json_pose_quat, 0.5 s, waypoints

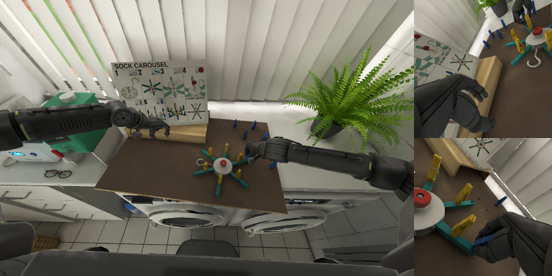R 484 -174 50, 0 0 -100, 97 25 0, 6, tips 13 29 104, 19 47 105, 6 48 105, -9 36 47, -18 35 43. L 524 220 124, 0 0 -100, -71 70 0, 36, tips 12 -15 104, 20 -63 105, 6 -64 105, -8 -34 55, -18 -33 50. Base. Head 2 49. Camera 131 3 583, 65 3 -76, 4 -100 0
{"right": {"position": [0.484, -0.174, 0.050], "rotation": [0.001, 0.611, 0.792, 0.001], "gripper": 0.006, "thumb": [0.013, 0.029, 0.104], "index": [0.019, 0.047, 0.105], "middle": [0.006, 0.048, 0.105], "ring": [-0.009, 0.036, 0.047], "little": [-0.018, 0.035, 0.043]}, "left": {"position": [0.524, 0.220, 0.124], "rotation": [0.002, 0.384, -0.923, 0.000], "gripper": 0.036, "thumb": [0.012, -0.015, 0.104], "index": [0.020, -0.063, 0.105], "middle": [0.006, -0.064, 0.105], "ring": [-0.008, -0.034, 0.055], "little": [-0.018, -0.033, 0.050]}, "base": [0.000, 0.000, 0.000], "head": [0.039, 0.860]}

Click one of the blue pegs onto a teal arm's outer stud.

{"right": {"gripper": 0.017, "thumb": [0.013, 0.022, 0.105], "index": [0.019, 0.055, 0.105], "middle": [0.005, 0.055, 0.105], "little": [-0.018, 0.034, 0.043]}, "left": {"gripper": 0.035, "thumb": [0.013, -0.015, 0.104], "middle": [0.006, -0.063, 0.105], "little": [-0.017, -0.033, 0.049]}}
